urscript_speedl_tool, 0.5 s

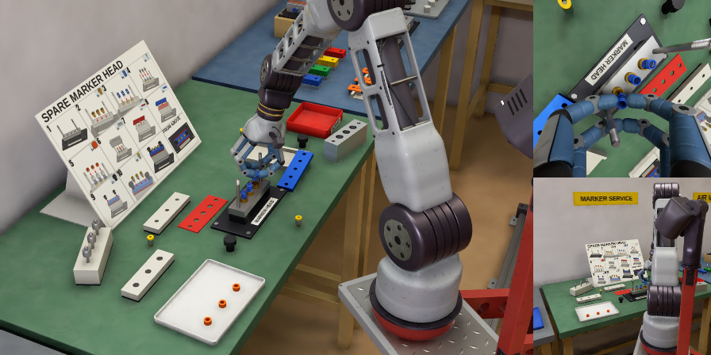R -38 1007 1501, -26 96 -12, -89 -29 -36, 8, tips 18 -12 130, 18 12 130, -18 6 129, -18 -6 130. Base. Camera 1078, 0 56 83, 100 0 0

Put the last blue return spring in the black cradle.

speedl(in_tool([0.000, -0.003, 0.009, 0.00, 0.00, 0.00]), a=5)
rq_move(255)
set_thumb([0.000, 0.000, 0.000])
set_index([0.000, 0.000, 0.000])
set_middle([0.000, 0.000, 0.000])
set_ring([0.000, 0.000, 0.000])
set_base([0.000, 0.000, 0.000])
